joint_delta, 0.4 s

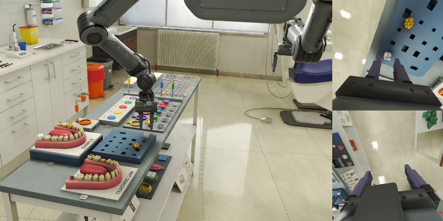R joints 32 -2 -3 69 2 -101 2, 605 -213 305, 0 0 -100, 0 -100 0, 94. L joints -1 53 -41 90 -48 -37 103, 267 371 80, 0 0 -100, -23 97 0, 36. Torso joints 785. Base. Camera -1032 -28 690, 91 22 -37, 24 -97 3

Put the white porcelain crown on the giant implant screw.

L506480489461526507467500
